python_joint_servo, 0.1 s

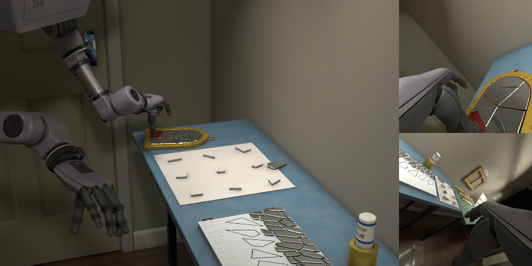R joints -34 8 132 159 48 -168, 330 -243 971, 25 -33 -91, 96 -1 27, 96, tips 15 -12 123, 26 105 124, 5 106 125, -16 106 122, -40 102 103. L joints -54 18 90 -55 -70 139, 11 536 866, -3 45 -90, 0 -90 -45, 52, tips 15 -2 124, 25 -93 126, 5 -43 75, -11 -40 66, -27 -37 60. Torso joints 702. Base. Camera 906 -954 1539, -41 83 -38, 90 45 -1
right.servo_j([-0.602, 0.148, 2.301, 2.773, 0.829, -2.931])
right.gripper.move(0.096)
right.move_thumb(0.015, -0.012, 0.123)
right.move_index(0.026, 0.105, 0.124)
right.move_middle(0.005, 0.106, 0.125)
right.move_ring(-0.016, 0.106, 0.122)
right.move_little(-0.040, 0.102, 0.103)
left.servo_j([-0.936, 0.309, 1.567, -0.958, -1.213, 2.430])
left.gripper.move(0.052)
left.move_thumb(0.015, -0.002, 0.124)
left.move_index(0.025, -0.093, 0.126)
left.move_middle(0.005, -0.043, 0.075)
left.move_ring(-0.011, -0.040, 0.066)
left.move_little(-0.027, -0.037, 0.060)
torso.move(0.702)
base.move(0.000, 0.000, 0.000)

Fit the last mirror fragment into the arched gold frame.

left.servo_j([-0.914, 0.359, 1.626, -0.895, -1.107, 2.228])
left.gripper.move(0.039)
left.move_thumb(0.015, -0.012, 0.113)
left.move_index(0.024, -0.086, 0.121)
left.move_middle(0.005, -0.044, 0.074)
left.move_ring(-0.011, -0.040, 0.067)
